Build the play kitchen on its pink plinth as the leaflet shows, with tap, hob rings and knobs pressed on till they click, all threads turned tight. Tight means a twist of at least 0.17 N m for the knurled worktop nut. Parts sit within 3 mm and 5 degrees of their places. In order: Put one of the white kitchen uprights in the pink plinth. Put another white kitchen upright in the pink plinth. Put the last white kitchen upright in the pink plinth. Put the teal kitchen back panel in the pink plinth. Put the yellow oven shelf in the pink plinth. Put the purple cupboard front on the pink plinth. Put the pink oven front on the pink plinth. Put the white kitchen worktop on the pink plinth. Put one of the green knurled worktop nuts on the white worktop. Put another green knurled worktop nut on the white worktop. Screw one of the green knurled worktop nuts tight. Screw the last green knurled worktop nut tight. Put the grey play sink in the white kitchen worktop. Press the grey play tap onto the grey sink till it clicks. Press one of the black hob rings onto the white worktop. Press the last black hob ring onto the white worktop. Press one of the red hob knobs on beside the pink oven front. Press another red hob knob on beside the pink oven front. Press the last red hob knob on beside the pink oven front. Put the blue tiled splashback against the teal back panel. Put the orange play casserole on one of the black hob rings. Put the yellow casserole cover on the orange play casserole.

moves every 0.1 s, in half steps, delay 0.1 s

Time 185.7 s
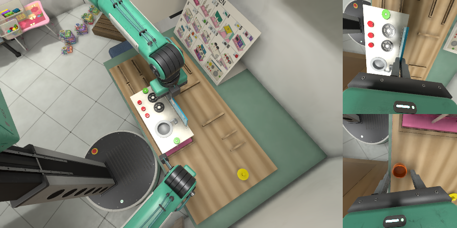C570 R499694249500600501569499572059e436619182 L491655322498600503586500551004e430584387

R497498500 L497498500
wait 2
R496498502 L496498502
hold
R496498502
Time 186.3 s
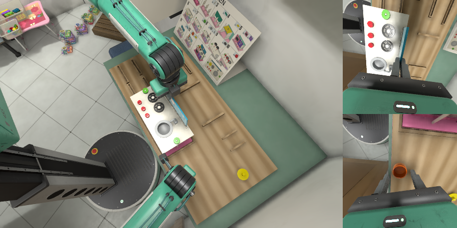C570 R499694249500600501569499572059e436619182 L491655322498600503586500551004e430584388

hold
hold
R497516500 L497502500
R497532500 L496506502
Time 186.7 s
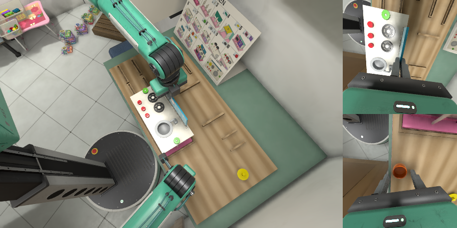C570 R499695249500600501569499572059e436619182 L491655322498600503586500551004e429584388

R497530500 L496510502
R497520500 L497510500
R497512500 L498506496
R497506500500500500481 L499502494
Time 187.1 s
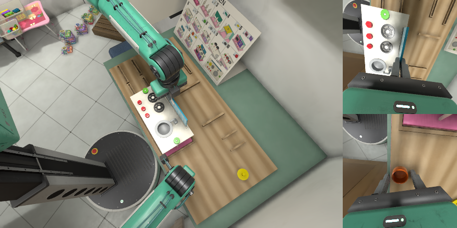C570 R499701249500600501569500572059e436620184 L491658322498600503586500551004e429585387

L498504496
L497508500498500499500
L496510502497500498500
L496508502497500498500
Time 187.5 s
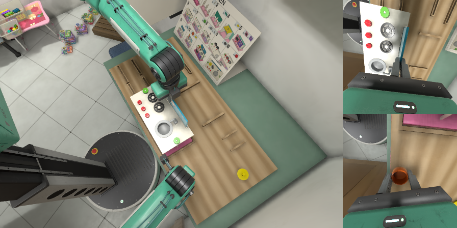C570 R499702249500600501569500572043e436621184 L492660321499600502586500551004e429586387

R497498500500500500496 L496504502
hold
hold
L497498500500500500513
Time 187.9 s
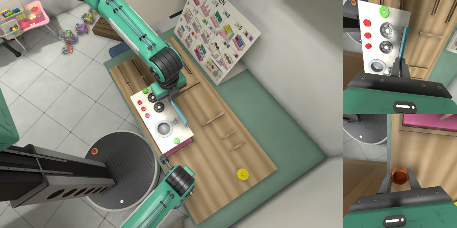C570 R499702249500600501569500572043e436621184 L491661322500600501586500551004e428587387

hold
hold
hold
R497492500 L497494500
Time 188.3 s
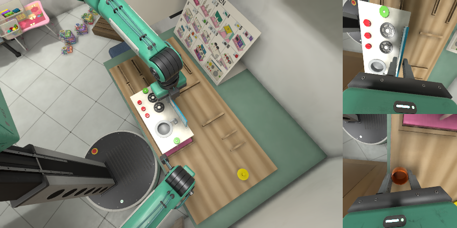C570 R499702249500600501569500572043e436621184 L491661321500600500586500551017e428587387

R497460500 L497470500
R497424500e506488479 L495444504
R498394503e510486473 L485446514500500500503
R495378506e514488478 L468464529500500500506e484478538
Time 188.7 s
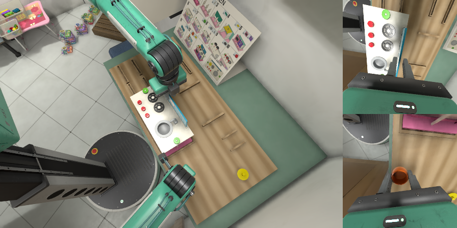C570 R499690249500600501569499572043e436619182 L491653322500600501586500551018e428584389

R489378522500496500500e519496494 L446482555
R482388547500492500500e530508517 L426494575500500500505
R472412577499486502500 L415500586
R465438599499482502500 L414500588499500502504
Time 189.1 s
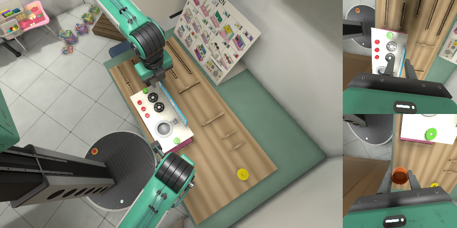C570 R496665256500600501566499575043e440618180 L478650335500600501586500551028e419581401

R463466612500480500500 L413500585
R460486620500478500500 L415498583500500500505
R457494620500478500500 L415498583
R459496622502478501500e527524600 L417500580500500500503e401466548
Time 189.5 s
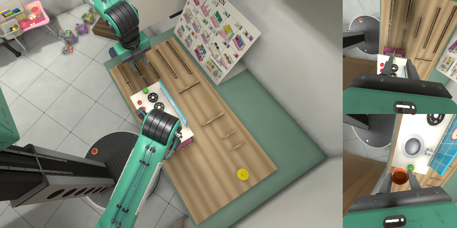C570 R488658282500600500553500585043e447626198 L460650354500600500586500551037e397577416

R459498622502478501500e525518599 L427504573
R459500617502478501500e520514603 L444510558
R461500618503478500500e513510605 L464524535
R462500617503478500500e512504604 L484532515
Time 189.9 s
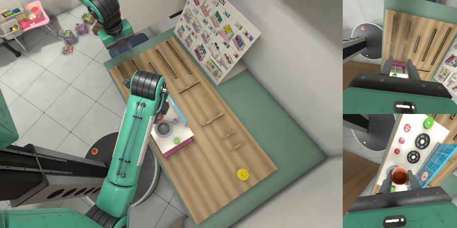C570 R479658309499600500538500593043e452630220 L445652369500600500586500551040e377570425

R467508600502482501500e508498589 L495522504
R473518580502486501500e504496568
R482532547503490500500
R491538518
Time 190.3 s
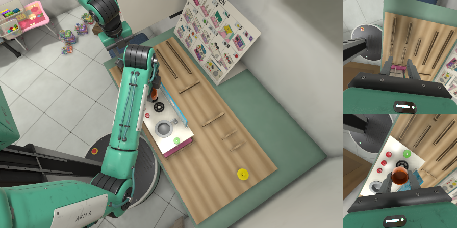C570 R472661330499600500525500597043e454630240 L444656371500600500586500551040e374571425

R496526502
R498508496500500500500
hold
hold
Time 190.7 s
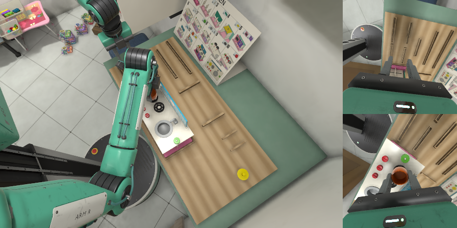C570 R472666331500600501524499597043e453630241 L444656371500600500586500551040e374572425

hold
hold
R501498496 L499498494
R502498494 L502498494
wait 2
